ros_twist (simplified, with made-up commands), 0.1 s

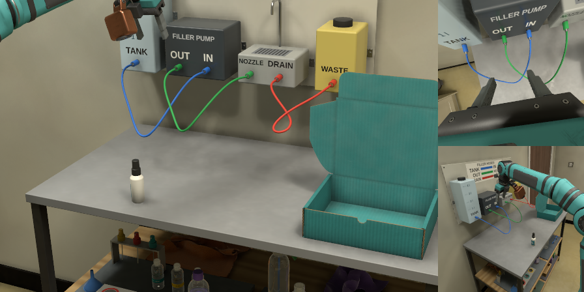R 775 -41 376, 38 0 -93, 21 -97 9, 66. Base. Camera -633 -1334 809, 74 56 -37, 60 -80 -2

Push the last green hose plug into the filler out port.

finished: true
